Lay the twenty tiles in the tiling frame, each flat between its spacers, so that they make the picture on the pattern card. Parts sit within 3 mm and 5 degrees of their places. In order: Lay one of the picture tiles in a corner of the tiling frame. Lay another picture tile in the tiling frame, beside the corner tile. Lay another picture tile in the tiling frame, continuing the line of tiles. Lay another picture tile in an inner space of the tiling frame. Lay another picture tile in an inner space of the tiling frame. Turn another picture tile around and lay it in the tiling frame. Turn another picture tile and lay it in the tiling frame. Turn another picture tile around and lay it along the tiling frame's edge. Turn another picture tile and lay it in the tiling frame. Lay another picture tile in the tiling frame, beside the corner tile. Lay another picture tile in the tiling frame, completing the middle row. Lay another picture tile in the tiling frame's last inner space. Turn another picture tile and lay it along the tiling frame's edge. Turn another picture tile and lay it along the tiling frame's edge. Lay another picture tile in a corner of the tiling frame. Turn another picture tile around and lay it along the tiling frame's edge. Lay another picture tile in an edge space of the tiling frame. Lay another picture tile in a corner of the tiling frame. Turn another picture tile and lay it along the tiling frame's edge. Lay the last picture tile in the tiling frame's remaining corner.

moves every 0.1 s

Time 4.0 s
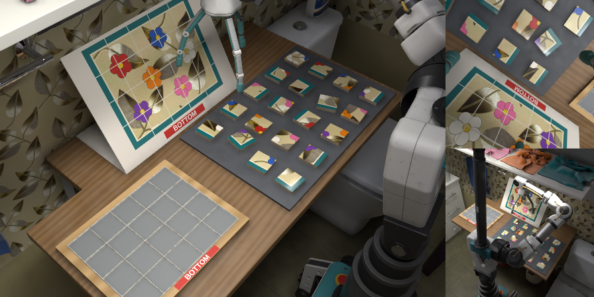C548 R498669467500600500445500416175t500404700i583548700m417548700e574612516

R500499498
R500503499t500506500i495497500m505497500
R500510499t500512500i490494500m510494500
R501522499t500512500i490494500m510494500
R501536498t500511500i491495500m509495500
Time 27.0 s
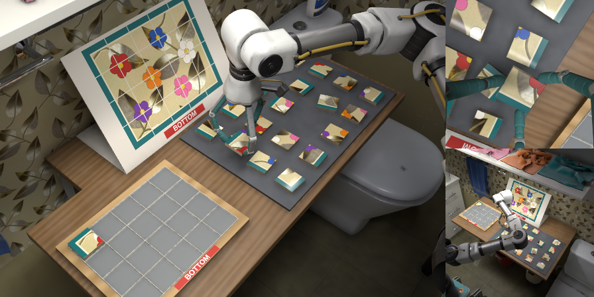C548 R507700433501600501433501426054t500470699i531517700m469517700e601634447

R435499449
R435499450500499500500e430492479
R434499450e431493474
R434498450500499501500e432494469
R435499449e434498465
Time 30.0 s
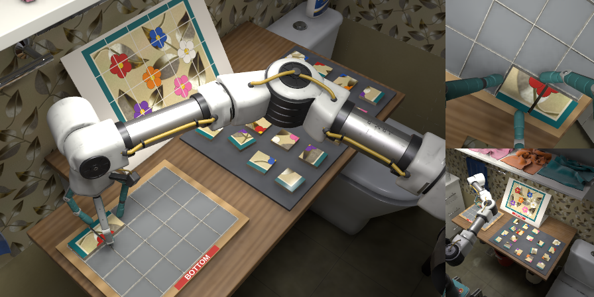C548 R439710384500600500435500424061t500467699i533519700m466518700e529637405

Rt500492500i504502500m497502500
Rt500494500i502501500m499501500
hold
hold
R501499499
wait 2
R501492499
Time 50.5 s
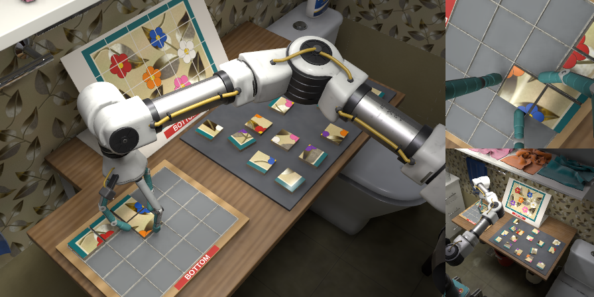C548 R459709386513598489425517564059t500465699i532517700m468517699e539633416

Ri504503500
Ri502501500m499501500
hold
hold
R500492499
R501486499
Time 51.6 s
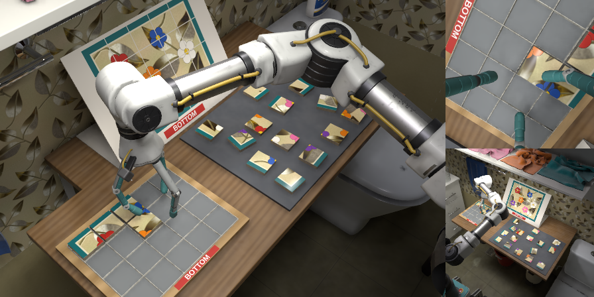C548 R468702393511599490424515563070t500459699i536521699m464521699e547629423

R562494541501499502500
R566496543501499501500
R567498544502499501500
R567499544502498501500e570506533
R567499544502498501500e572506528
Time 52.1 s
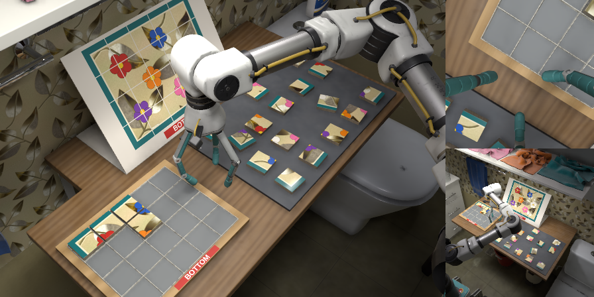C548 R497701412508599493422511562070t500459699i536521699m464521699e577628440

R567499543501498501500e573510523
R567498543502499501500e573513518
R567499544502499501500e575514512
R567499544502499501500
R567499544502499501500
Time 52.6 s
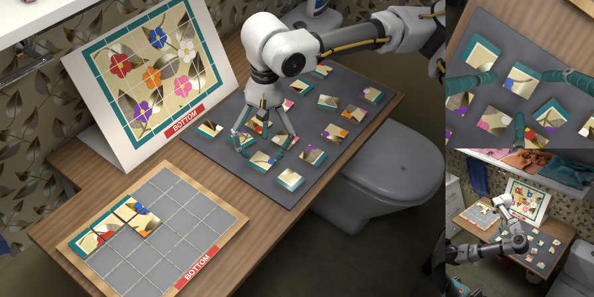C548 R526701432505600495421507561070t500459699i536521699m464521699e610633447

R567499544502498501500
R567498544502498501500
R567498544502499501500
R567499544502499501500
R567500544502499501500
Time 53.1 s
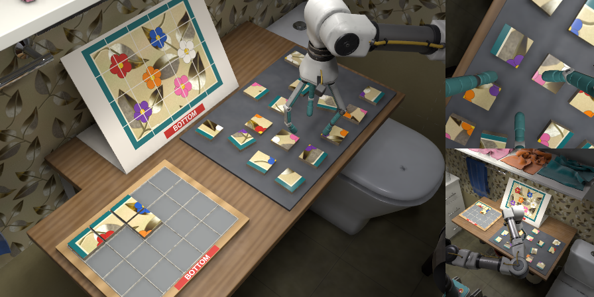C548 R552701450502600497420504560070t500459699i536521699m464521699e641645444

R567501544502498501500
R566502543502499501500
R560504539502499501500
R551505533502499501500
R538505524
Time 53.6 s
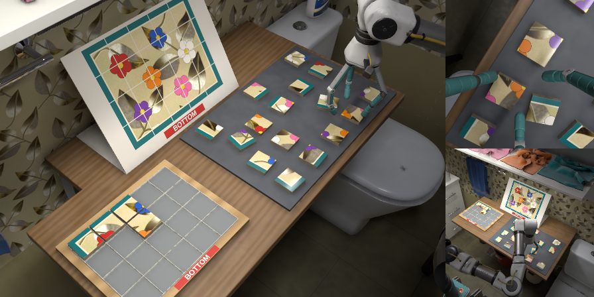C548 R581703469499600499418500558070t500459699i536521699m464521699e662654434

R525505515
R513503507
hold
R501499500501500500500
hold
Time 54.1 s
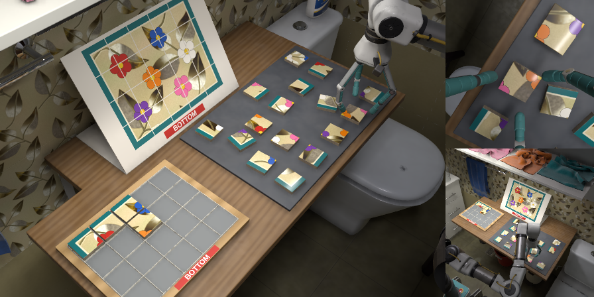C548 R586704472500600500418500558070t500459699i536521699m464521699e665656432

hold
hold
R500507498
R500515497
R500519497500501499500
R500516498
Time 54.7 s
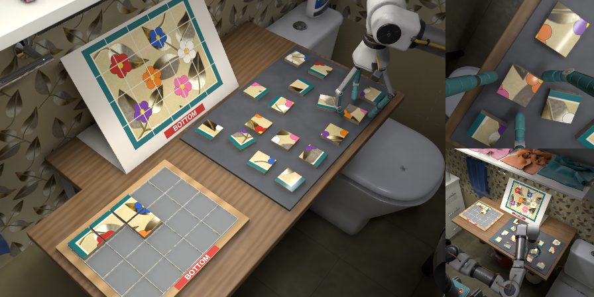C548 R586708472500600500418500558070t500459699i536521699m464521699e666657431

R500510498
R500506498t500502500i498499500m502499500
Rt500505500i496497500m504498500
R500501499m504498500
Rt500505500i496497500m504498500e500507499
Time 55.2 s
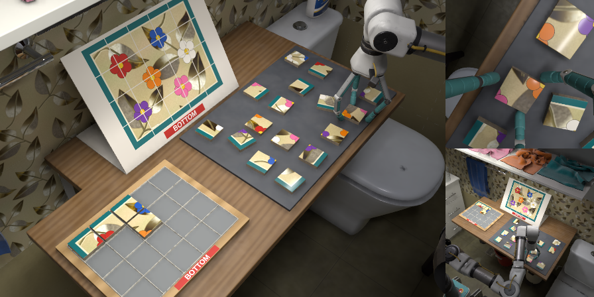C548 R586712472500600500419500558063t500463699i533519699m467519699e666657431

Rt500504500i495498500m504498500
Rt500504500m499500500
Rt500504500i499500500m499501500
Rt500504500
Rt500499500i499500500m501500500
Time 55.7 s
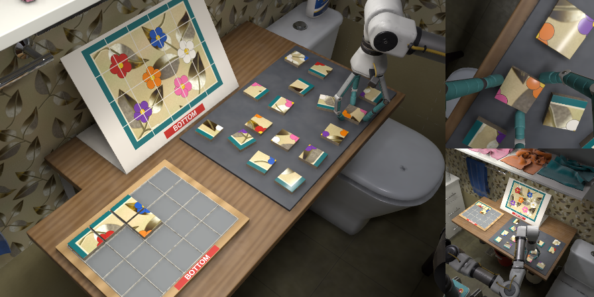C548 R586712472500600500419500558058t500469699i532518700m468519699e666657431

R500495499t500503499i493496499m506496499
R500489499t500504499m507496499
R497482496i493496499
R492476491
R482475483
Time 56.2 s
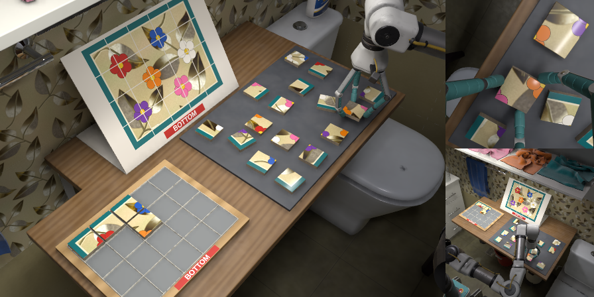C548 R585707471500600500419500558055t500469699i530517700m469518699e665657432

R470478474
R458483463500501500500
R449489455
R443492450
R440496448500501500500
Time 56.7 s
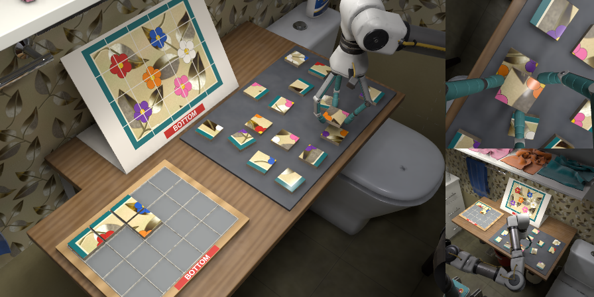C548 R567701457501600501419500559055t500469699i530517700m469518699e654651439

R439497447
R440498447
R440498447499501501500
R440499447499502501500
R440499448
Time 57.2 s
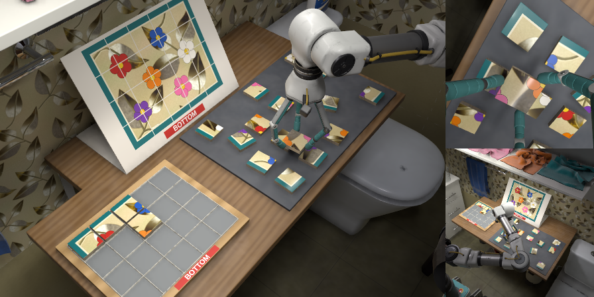C548 R543701437501600501420500560055t500469699i530517700m469518699e629643447

R440499447
R440499447500501501500
R440498447
R440498447500502501500
R440498448
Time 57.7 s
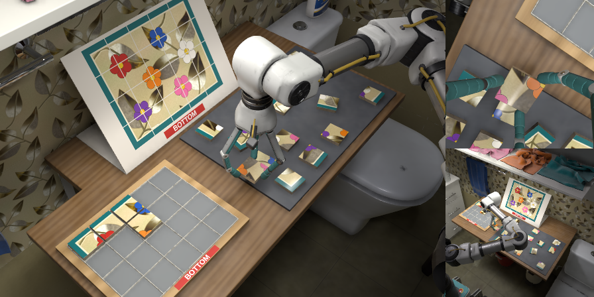C548 R513701413501600501422500562055t500469699i530517700m469518699e596638447

R440499448
R440500448499501501500e437455469
R440501447i493498499m507498499e439455462
R440500448500502501500e439467460
R445503451e442492464
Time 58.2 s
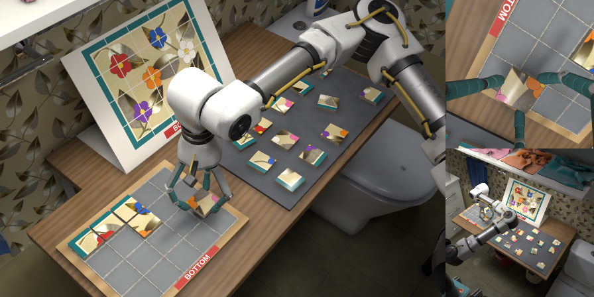C548 R487701390501600500423501563055t500470699i530517700m469518699e566625434

R449505458
R461505466500501502500
R473506475
R485505485
R493503492
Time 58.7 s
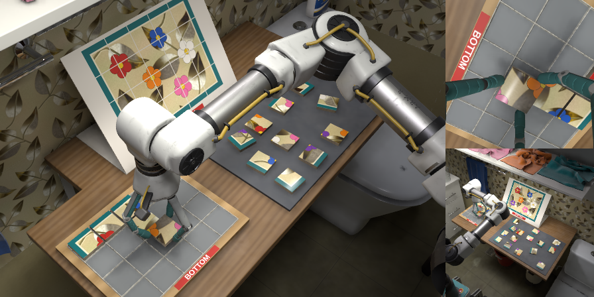C548 R470704377501600500424500565055t500470699i530517700m469518699e549626423

R498500497
hold
hold
R501506498
R502512498t500502500i494498499m505498499
R502516498i495498499
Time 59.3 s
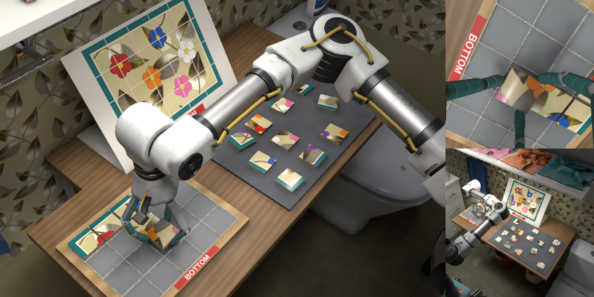C548 R469706377500600500424500565055t500470699i530517700m469518699e548627423

R501513499t500501500
R500508499
R500504499i497499500m503499500
R500500498t500501500i499500500m501500500
R501498498t500499500i500501500m499500500
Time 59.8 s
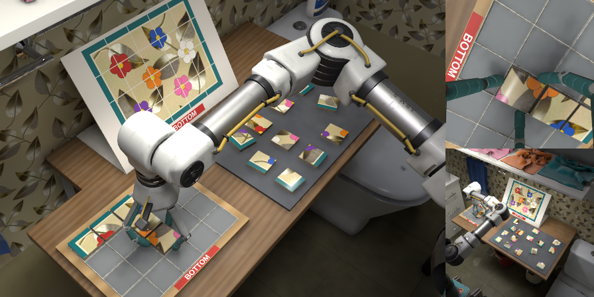C548 R470710376500600500424500565056t500469699i531518700m468518700e548629424

Ri501501500m499501500
R500498499t500498500i502501500m498501500
R500498499t500497500i502501500
Rt500492500i505503500m495503500
Rt500492500i503502500m497502500
Rm499501500
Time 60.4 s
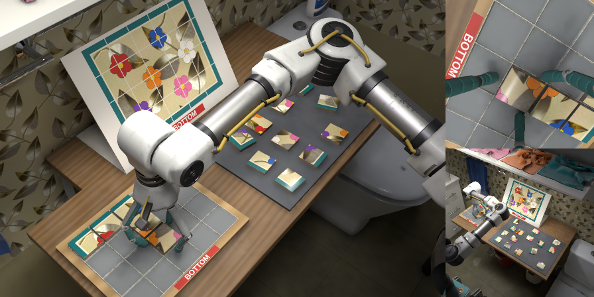C548 R470710376500600500424500565069t500460699i535520700m464521700e548629424

hold
R501495499
R501489499
R502483502500502500500
R505480508500503500500e507489502
R512481520500507500500
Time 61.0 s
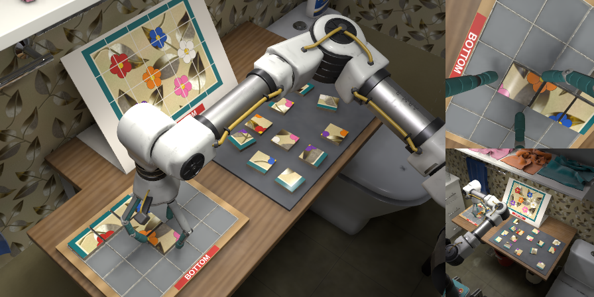C548 R470706378500600500425500566069t500459699i535520700m464521700e549627424

R520484536500511500500
R529488551500516500500
R535491564500520499500e549499532
R539494570500522499500e553501532
R540496573500523499500e555505529
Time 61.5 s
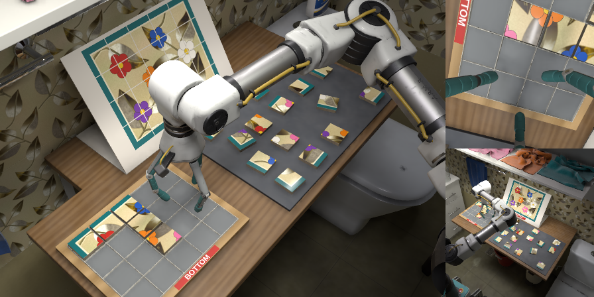C548 R482701400500600500442500582069t500459699i535521700m464521700e568625435

R541499573501523500500e556507526
R540499574501523500500e554508522
R541499573501523499500e552509518
R541498572500523499500e550512515
R540499573500523499500e546513512
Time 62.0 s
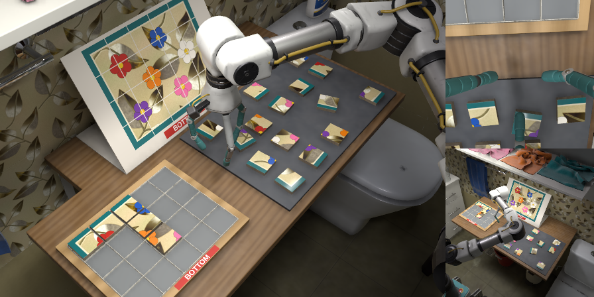C548 R499701429500600500471500596069t500459699i535521700m464521700e592628445

R540499574501523500500e542513510
R540499573501523500500e538511507
R541499573501524499500e532511505
R541499573501524499500e528509503
R540498574501523499500e523509502
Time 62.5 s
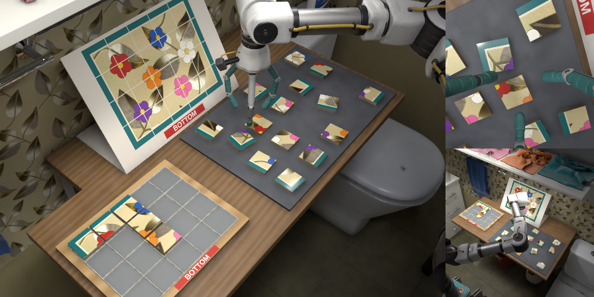C548 R518701465500600499509501600069t500459699i535521700m464521700e608633447

R540498573501523500500e519507501
R541498573501523500500e512506501
R540499573501523500500
R540500574501523499500
R541500573501523499500
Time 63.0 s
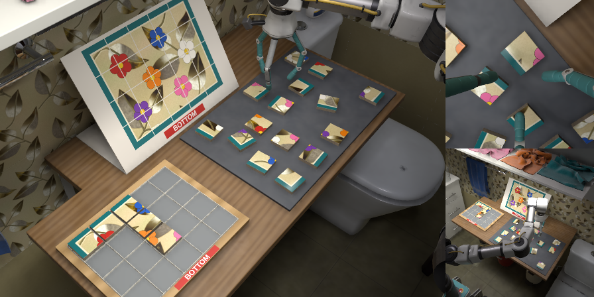C548 R536701497500600499543501590069t500459699i535521700m464521700e613635448

R541501573501523499500e477502500
R538502568502522500500
R532502559502519500500
R526504546502515500500
R518505532502510499500
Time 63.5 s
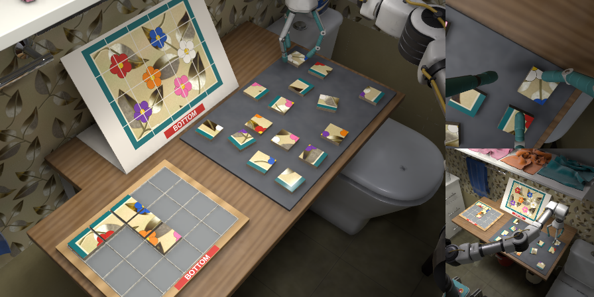C548 R551702524500600498567501574069t500459699i535521700m464521700e601637448

R511505519502506499500
R506502507
R503500500501501500500
hold
R501498496
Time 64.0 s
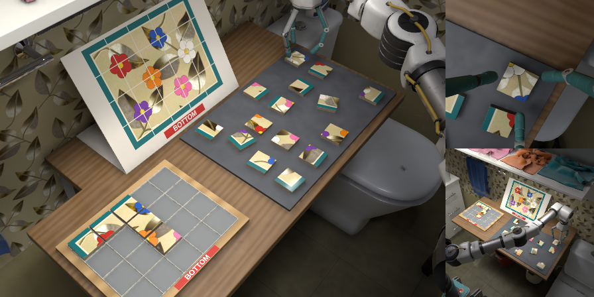C548 R555704532500600499572500569069t500459699i535521700m464521700e592638447

hold
hold
R501501493501498500500
R501505491501495500500
R502509492
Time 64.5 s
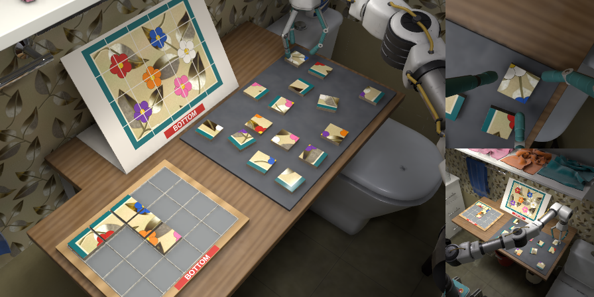C548 R554705532501600500571500571069t500459699i535521700m464521700e595638447

R502512494
R501514495
R501513496
R501509496
R501505497t500502500i497498500m502498500
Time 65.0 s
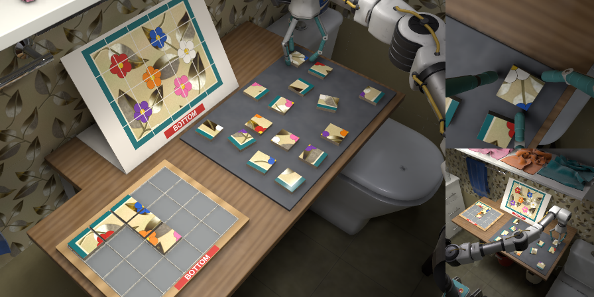C548 R555711531500600500569500572069t500459699i535521700m464521700e599641448

R500502496t500505500i495497500m504497500
R501501497m504497500
Rt500505500i495497500m505498500
Rt500505500i500500499m505498500
R501499496m501500500
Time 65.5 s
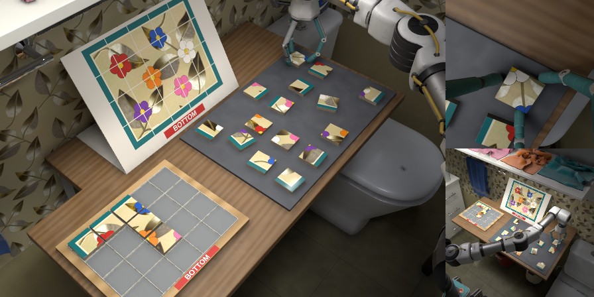C548 R554712531500600500569500572059t500465699i532518700m469518700e599641448

Rt500504500i500501500
Rt500505500
hold
Rt500502499i496498499m504497499
Rt500502499i493495498m508495498
R500494495500498500500
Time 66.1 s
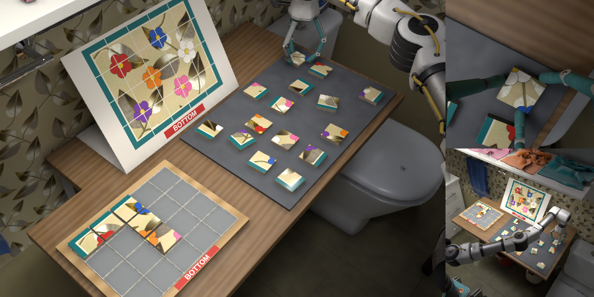C548 R555712531500600500569500572054t500471699i532518699m470517699e599641448

R498487492500494500500t500504499i493496499m508496499
R490477480500486500500i493498499m507497499e509489498
R480470463500477500500e521485499
R469469446500468501500e527485499
R462477435500460500500e524491499
